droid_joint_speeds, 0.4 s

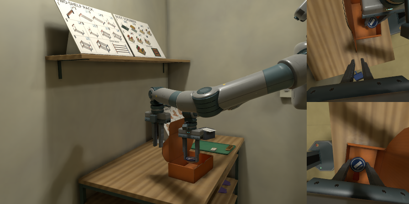R joints 60 -5 -79 64 58 -88 -14, 602 128 922, -2 0 -100, 99 -17 -2, 58. L joints 67 31 -67 70 68 -93 -65, 728 275 1029, 0 0 -100, -99 17 0, 24. Torso joints 903. Base. Camera 188 1375 1412, 45 -88 -13, -89 -45 -2

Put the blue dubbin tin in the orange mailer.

[-0.15, -0.13, -0.05, -0.43, -0.10, 0.28, -0.20, 0.60, 0.00, 0.00, 0.00, 0.00, 0.00, 0.00, 0.00, 0.81, 0.000, 0.000, 0.000, 0.000]
